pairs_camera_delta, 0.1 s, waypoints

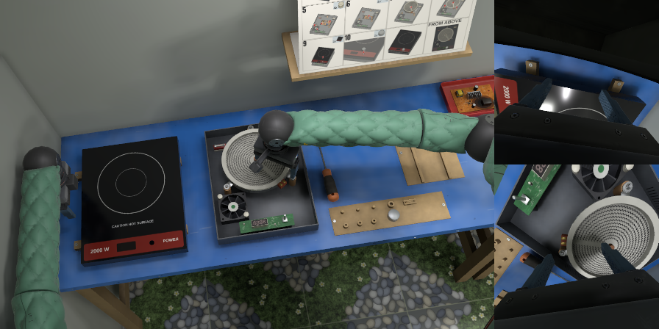R 81 8 1461, 5 46 89, -90 -36 24, 90. L -490 95 1474, 4 46 89, -14 -88 46, 90. Base. Camera 1415, -5 -46 -89

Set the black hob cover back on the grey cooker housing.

R: position x=-42 y=+5 z=+0 rotation rx=+0.4 ry=+4.2 rz=+7.9 | L: position x=+0 y=+0 z=+0 rotation rx=+0.1 ry=+0.7 rz=+0.3 | base forward=+0 left=+0 turn_left=+0.0
